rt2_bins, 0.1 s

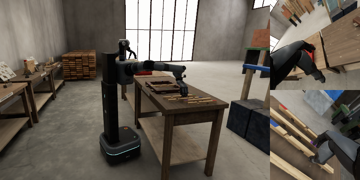R 388 -606 63, 0 0 -100, -22 -98 0, 44, tips 17 17 124, 26 77 125, 6 77 125, -15 77 121. L 427 430 302, 0 0 -100, -100 0 0, 96, tips 17 13 122, 29 -106 123, 6 -107 125, -18 -107 121. Base. Camera -717 -1587 542, 48 82 -30, 86 -51 0

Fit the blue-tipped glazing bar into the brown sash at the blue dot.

0 128 128 126 128 128 128 148 128 131 128 128 125 128 128 126 128 129 126 128 128 128 128 128 128 128 0 128 128 128 128 128 128 128 128 128 128 128 128 128 128 128
